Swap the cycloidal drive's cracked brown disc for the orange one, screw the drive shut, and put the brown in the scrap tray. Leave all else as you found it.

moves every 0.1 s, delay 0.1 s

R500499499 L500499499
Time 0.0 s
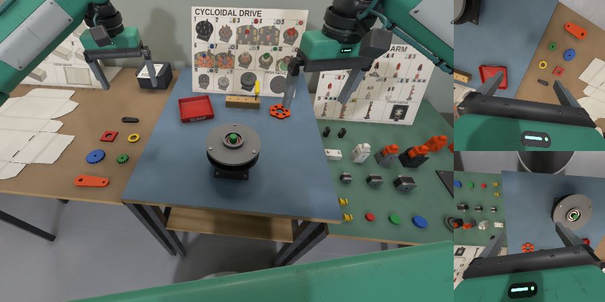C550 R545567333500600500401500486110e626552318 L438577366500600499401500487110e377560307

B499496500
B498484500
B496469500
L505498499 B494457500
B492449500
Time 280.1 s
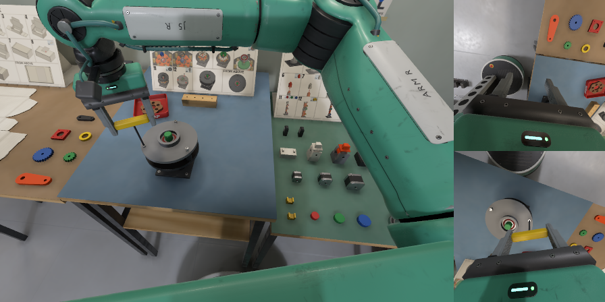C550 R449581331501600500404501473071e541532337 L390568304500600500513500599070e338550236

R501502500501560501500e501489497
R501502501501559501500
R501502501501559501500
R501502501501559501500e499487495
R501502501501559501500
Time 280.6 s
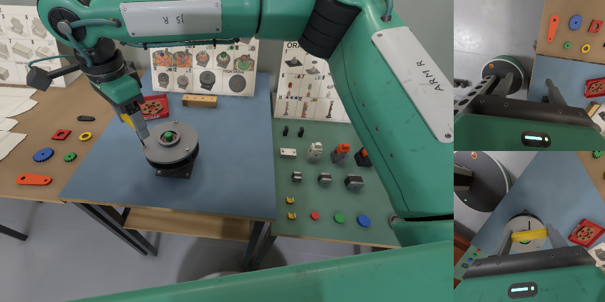C550 R449581331500600499433501574071e541526335 L390568304500600500513500599070e338551236

R501502501501560501500e499484493
R502502501501560500500
R502502501501559500500
R502502501501559500500e498482491
R502502501501559501500
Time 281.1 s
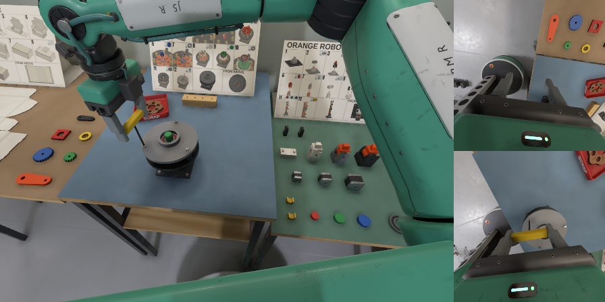C550 R449581332500600499538501593071e541518332 L390568304500600500513500599070e338551236

R502502500501559500500
R502501500501559500500
R502501499501559500500
R502501499501559501500e493478484
R502501499501560501500
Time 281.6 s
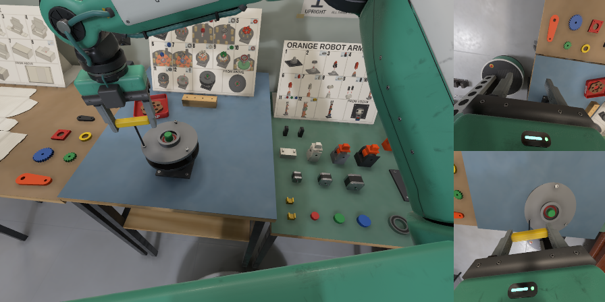C550 R449581331500600499600500508071e540508326 L390568304500600500513500599070e338551236

R501501498501560501500
R501501498501559500500
R501501498500555501500
R501501499500534501500
hold
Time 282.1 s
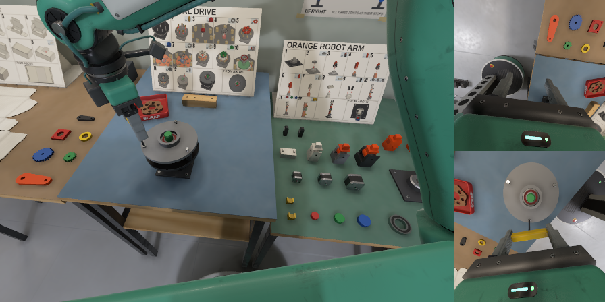C550 R449581331500600500556500417071e536496316 L390568304500600500513500599070e338550236

R501500499500502500500
hold
hold
R501496499500497501500
R501493500500489500500
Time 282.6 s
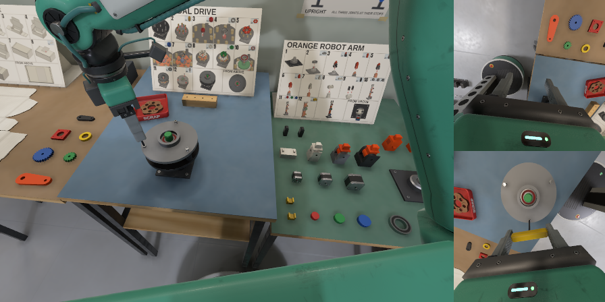C550 R449581331500600501554500416071e535495315 L390568304500600500513500599070e338550236

R501494500500470500500
R501497500500452500500
R501499501500443499500
R501500501500442499500
R500500500500442499500e502521515
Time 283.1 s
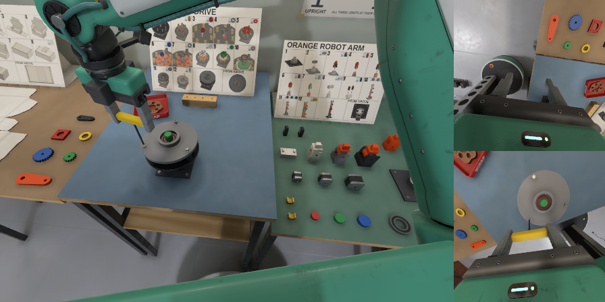C550 R449580331500600500597500477071e539501321 L390568304500600500513500599070e338550236

R500499499500442499500
R500499499500442499500
R501500500500441499500
R501500499500441499500
R501500498500442500500
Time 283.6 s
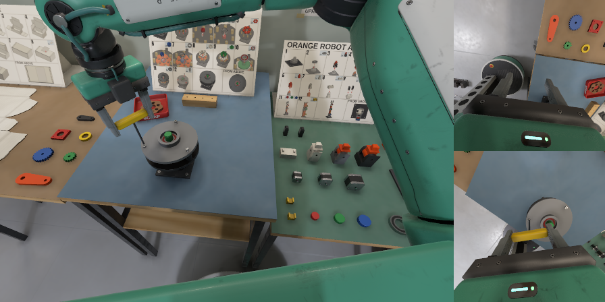C550 R449580332500600500563500577071e541512329 L390568304500600500513500599070e338550236

R500499498500442500500e499516508
R500499498500442499500
R501499497500442499500
R501500497500442499500
R501500498500442499500
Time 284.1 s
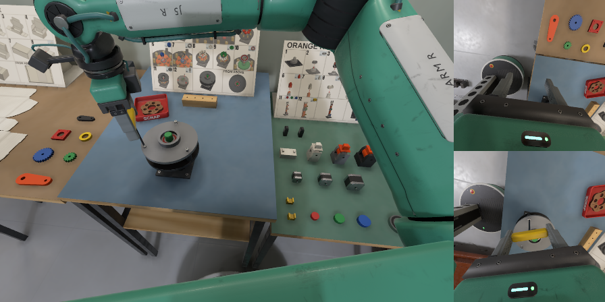C550 R449580331500600500448500586071e541524334 L390568304500600500513500599070e338551236

R502500498500442499500
R502499498500441499500e499512504
R502499499500441499500
R502499499500442499500
R501499498500442499500
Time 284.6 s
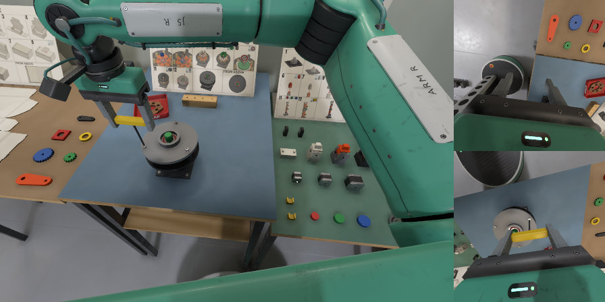C550 R449580331501600500400501502071e541530336 L390568304500600500513500599070e338551236

R502499499500442499500
R502500499500442499500
R502500500500442499500
R501500499500445500500
R501503499500466500500
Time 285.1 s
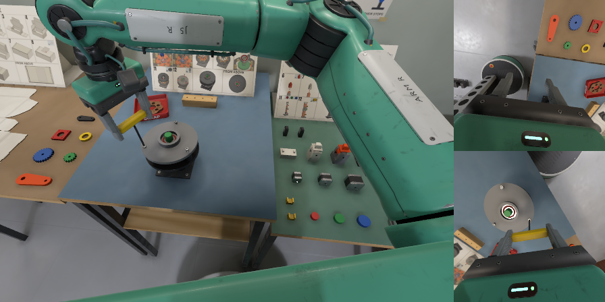C550 R449580331500600500454501411071e541536338 L390568304500600500513500599070e338551236

R501506499
R501504499500504500500
R501504499500514500500e500498499
R500504499500533500500e500494498
R500504499500550501500
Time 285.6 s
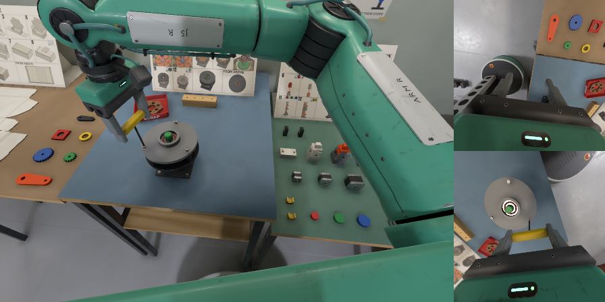C550 R449581331500600501457501410071e541537338 L390568304500600500513500599070e338550236

R500502499500557501500
R500502500500559501500
R500502500500559501500
R500502500501559501500
R501502500501559501500e501488497
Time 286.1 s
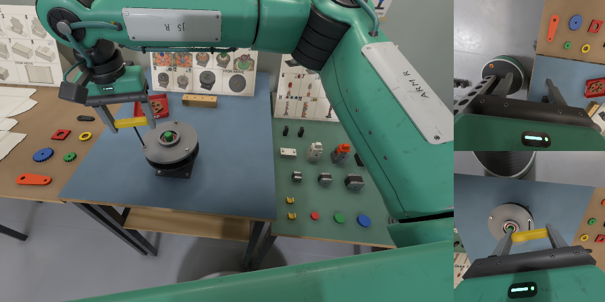C550 R449581331501600500400501506071e540532337 L390568304500600500513500599070e338550236

R501502500501559502500
R501502501501560501500
R501502501501559501500
R501502501501559501500e499485494
R501502501501559501500
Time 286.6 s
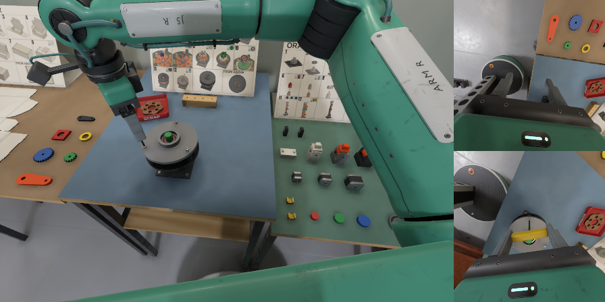C550 R449581331500600499452501587071e541526335 L390568304500600500513500599070e338551236

R501502501501559501500
R502502501501560501500
R502502501501560500500e498483492
R502502501501559500500
R502501500501559500500
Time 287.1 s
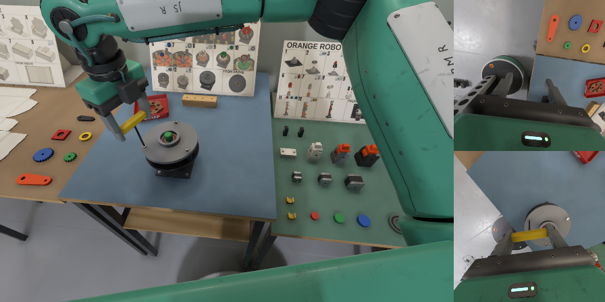C550 R449581332500600498557501582071e541518332 L390568304500600500513500599070e338551236

R502501500501559501500
R502501499501559501500e495479487
R501501499501559500500
R501501499501559500500
R501501499501559501500
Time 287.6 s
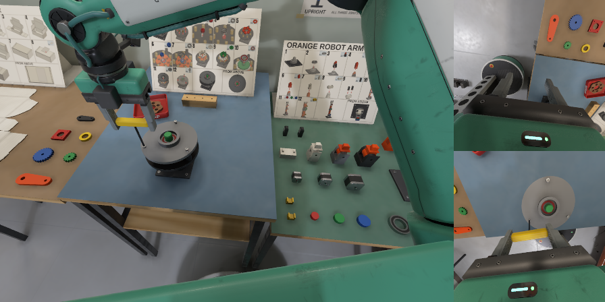C550 R449582331500600499599500485071e540507326 L390568304500600500513500599070e338551236

R501501498501559501500
R501501498501554501500
R501501499500534501500
hold
hold
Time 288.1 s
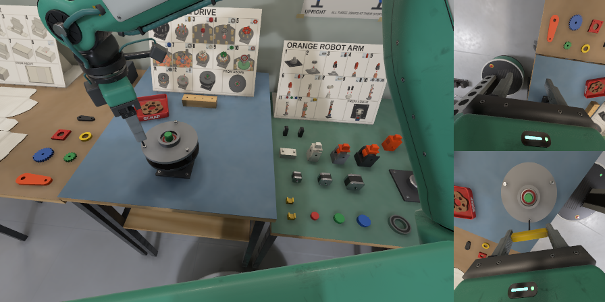C550 R449582331500600500553500415071e537497318 L390568304500600500513500599070e338551236

hold
R501496499500497500500
R501493499500489500500
R501494500500470500500
R501497500500452500500
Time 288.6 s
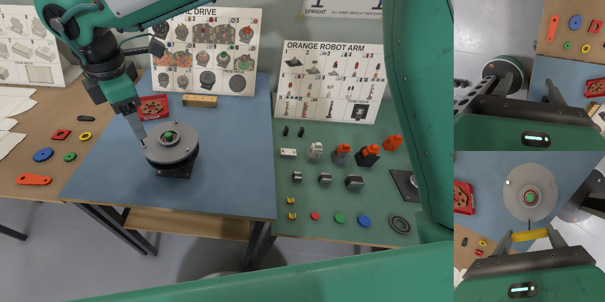C550 R449580331500600500571500430071e538499320 L390568304500600500513500599070e338551236

R501499501500443499500
R501500501500442499500e503520515
R500500500500442499500
R500499499500442500500
R501499499500441500500
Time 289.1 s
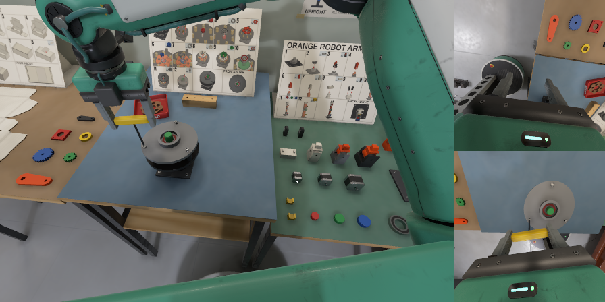C550 R449580331500600500598500521071e540508326 L390568304500600500513500599070e338551236

R501500499500441499500
R501500499500442499500
R500500498500442499500
R501499498500442500500e499515506
R501499498500442500500
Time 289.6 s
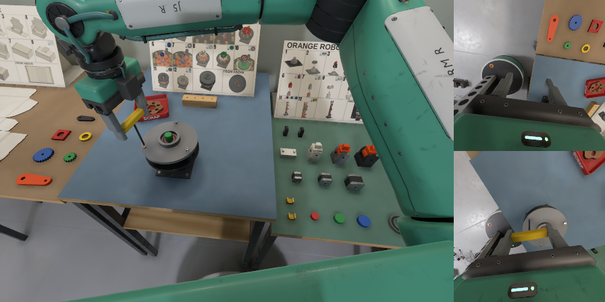C550 R449580331500600499524500597071e541519332 L390568304500600500513500599070e338550236

R501499498500442499500
R501500498500442499500
R501500498500441499500
R501499498500441499500
R501499498500441500500
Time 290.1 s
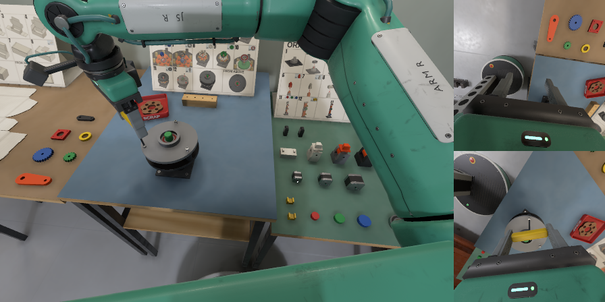C550 R449580331501600500423501564071e541527335 L390568304500600500513500599070e338550236

R502499498500442500500e498510503
R502499499500442499500
R502499499500442499500
R501500499500442499500
R502499499500442499500
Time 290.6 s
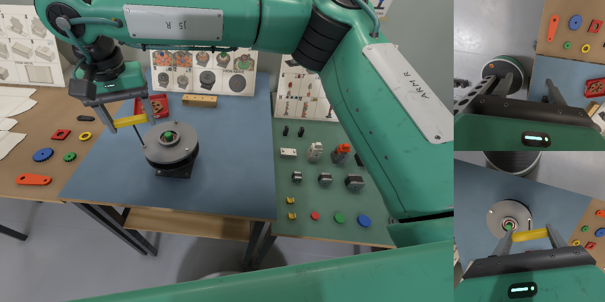C550 R449580331500600500409500459071e541533337 L390568304500600500513500599070e338550236

R502500499500442499500
R501501499500446500500
R501504499500466500500
R501505499
R501504499500504500500
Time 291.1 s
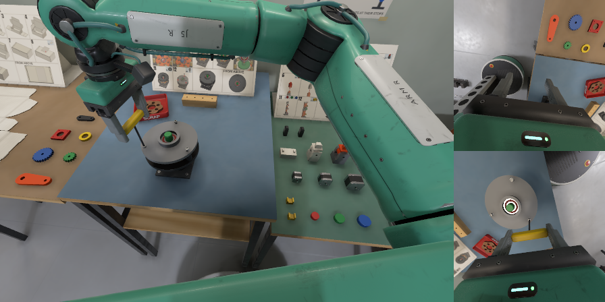C550 R449581331500600500472500404071e540539339 L390568304500600500513500599070e338550236

R501504499500514500500
R500504499500529500500
R500504499500544501500e501495499
R500502499500550501500e500491498
R500502499500551501500
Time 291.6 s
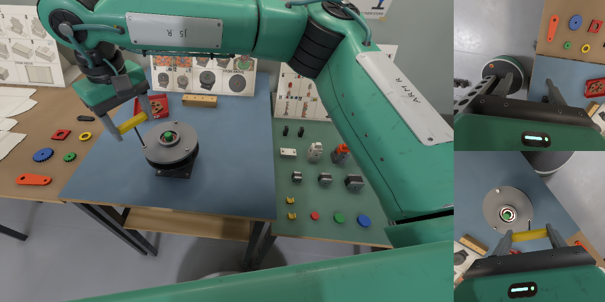C550 R449581331501600501429501430071e540537338 L390568304500600500513500599070e338551236

R500502499500551501500
R500502500500548501500
R501502500500530501500
R501502499501512501500
hold
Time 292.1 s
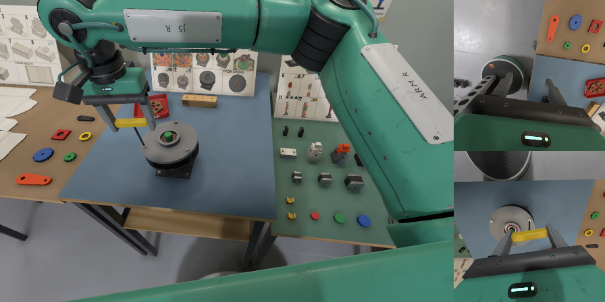C550 R449581331500600500400500495071e541533337 L390568304500600500513500599070e338551236

R501502500500502500500
hold
R501502500500504500500
R500502499501520500500
R500502499501538500500
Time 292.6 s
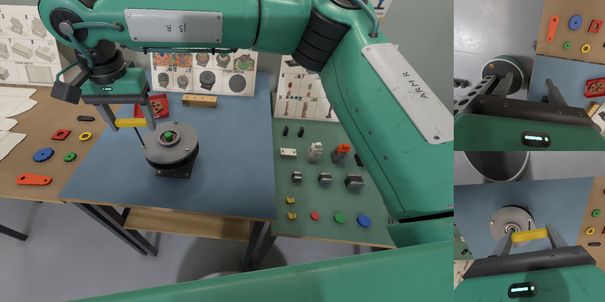C550 R449581331501600499400501501071e541533337 L390568304500600500513500599070e338551236

R500502500501546501500
R500502500501548501500e500490497
R500502500501548501500
R500502500501545500500
R500502500501529500500
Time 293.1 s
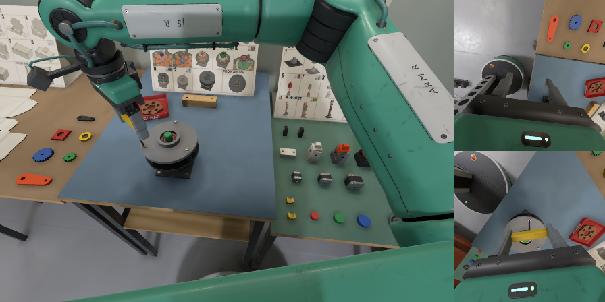C550 R449581331500600499433501574071e541529336 L390568304500600500513500599070e338551236

R501502500501512500500
hold
hold
R501500499501494499500
R501499498501486499500
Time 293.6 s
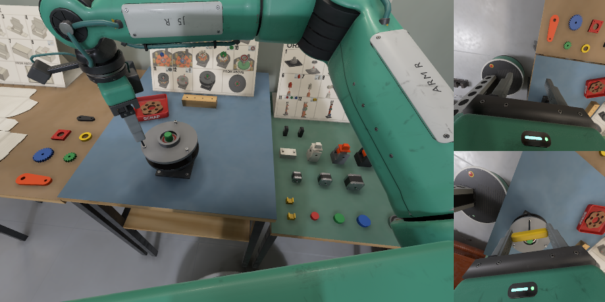C550 R449581331500600499442501581071e541528336 L390568304500600500513500599070e338551236

R501496498501487500500
R501492499500492500500
R501489499500491500500
R502489500500485500500
R505486504500474500500
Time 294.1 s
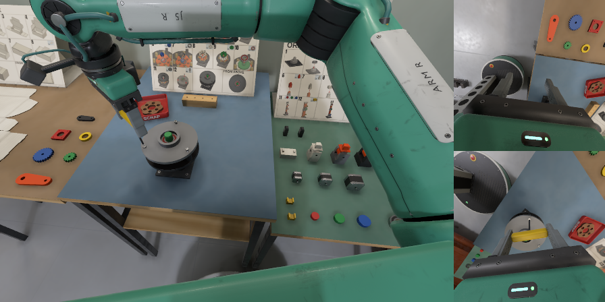C550 R449578331501600500426500567071e541527335 L390568304500600500513500599070e338550236

R509483510500463500500
R515486517500456500500
R519492522500452499500
R520496524500451499500
R520498525500450499500e514510505
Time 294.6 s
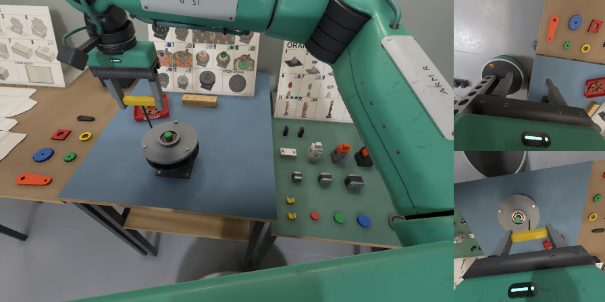C550 R456572340500600500400500496071e546530337 L390568304500600500513500599070e338550236

R519501524500451499500e514509504
R519504523500453499500
R515507518500460499500
R511509512501468500500
R506508506501478500500
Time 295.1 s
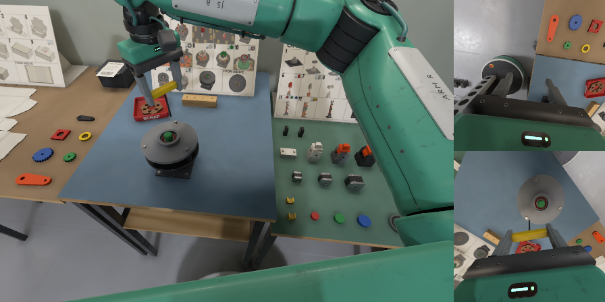C550 R464575352500600500437500423071e554536340 L390568304500600500513500599070e338551236

R503506501500487500500
R501502500500494500500
hold
R501499499
hold
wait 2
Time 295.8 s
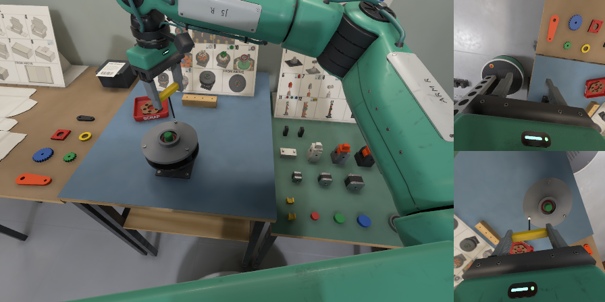C550 R465577353500600500451500413071e555538340 L390568304500600500513500599070e338551236

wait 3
R502502499500499500500
R502504499
R502505499
R501504499
R501505499
R501505499500501500500
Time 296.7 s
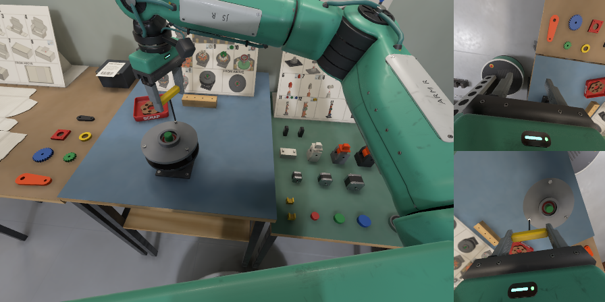C550 R466579353500600500452500412071e556540341 L390568304500600500513500599070e338551236

R501503499500506500500
R501502499501514500500
R501502499500532500500
R501502499500549500500
R501502499500557501500
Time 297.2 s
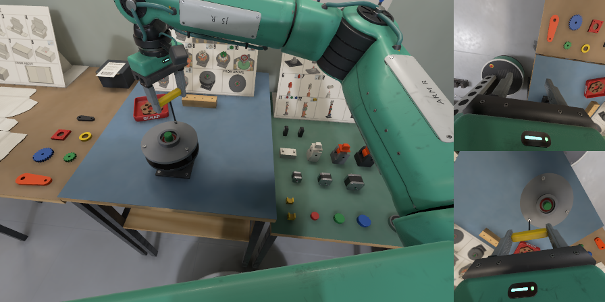C550 R465580353500600500431500428071e556540341 L390568304500600500513500599070e338551236

R501502499500559501500
R501502500500558501500e499491498
R501502500500558500500
R501502500500559500500
R501502500500559500500
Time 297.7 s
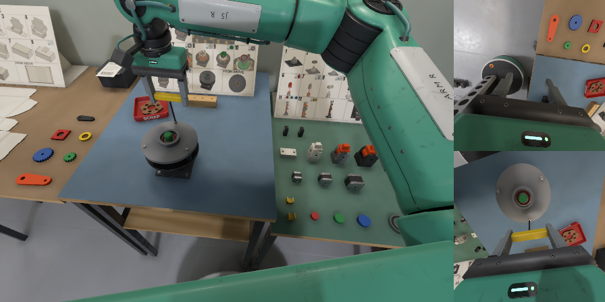C550 R465580353500600500404500528071e556535340 L390568304500600500513500599070e338551236

R502501500500559501500
R502501500501559501500
R502501500501559500500
R502501500500559500500e498489497
R502501500500559500500
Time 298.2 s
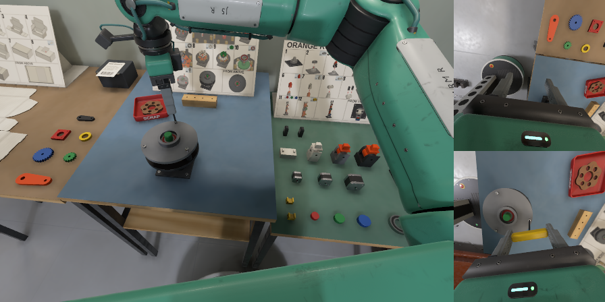C550 R465580353500600500483500599071e556531339 L390568304500600500513500599070e338551236

R502501500501558500500
R502501500501559500500
R502501500500559500500e498487495
R502501500500559501500
R502501499501559500500
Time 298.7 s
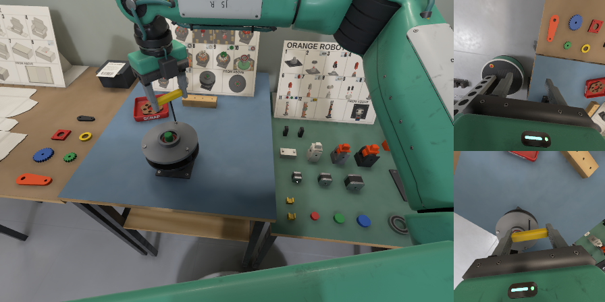C550 R465581353499600499581501559071e556525337 L390568304500600500513500599070e338551236

R502501499501559500500
R502501499500559500500
R502501499500558501500
R502501498501559501500e495483492
R502501498500559500500
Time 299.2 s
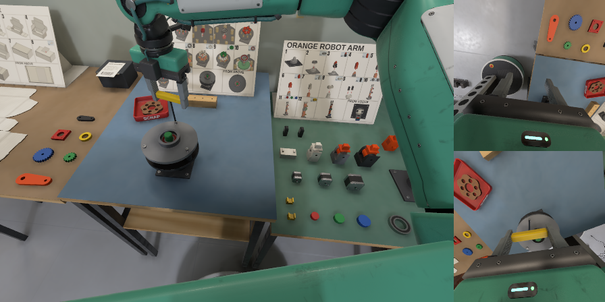C550 R465581353499600500588501453071e556517334 L390568304500600500513500599070e338551236

R501501498500555500500
R501501498500534500500
hold
R502500499500502500500
hold
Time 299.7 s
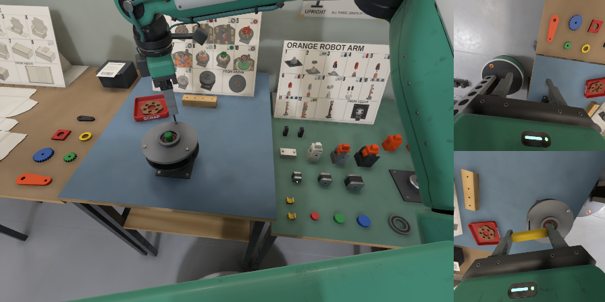C550 R465581353500600501533501406071e554511330 L390568304500600500513500599070e338551236

hold
R501497499500496500500
R501493499500488500500
R501494500500470499500
R501497500500452499500
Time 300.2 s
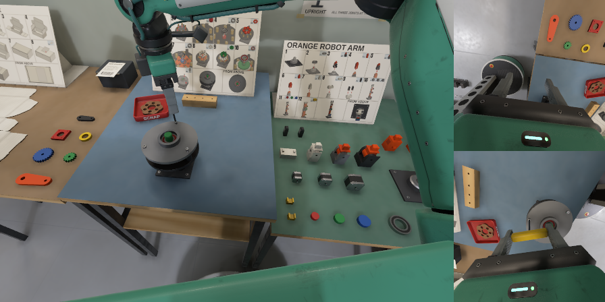C550 R465579353500600500546500411071e555512331 L390568304500600500513500599070e338551236

R501499500500443499500
R501499501500442499500
R501500500500442499500
R501500499500442500500
R501499499500441500500e500513505
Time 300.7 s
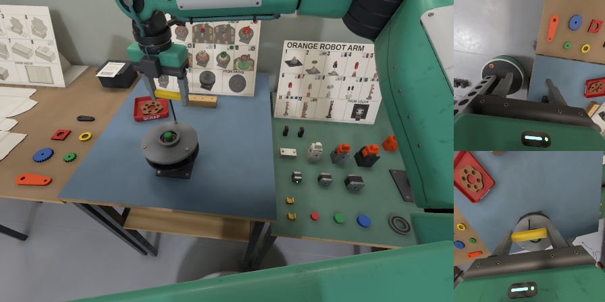C550 R465579353500600500599500487071e556519334 L390568304500600500513500599070e338551236

R500499500500441499500
R500499499500442499500
R500500499500442499500
R501499498500442499500
R501499498500441500500
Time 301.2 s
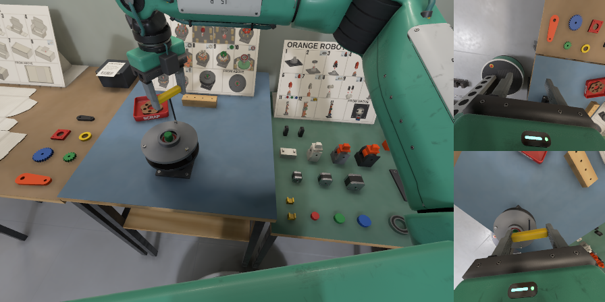C550 R465579354500600500555500584071e556526337 L390568304500600500513500599070e338550236

R501499498500442500500
R501500498500442499500
R501500498500442499500
R501499498500441499500e497507502
R501499499500441499500
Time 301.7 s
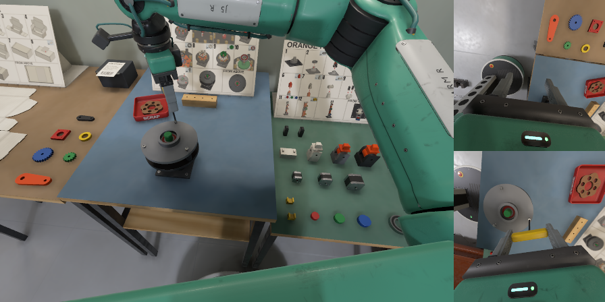C550 R465579353500600500439500580071e556533339 L390568304500600500513500599070e338550236

R501499499500442499500
R501500499500442499500
R502499499500442499500
R502499498500441499500
R502499498500441499500
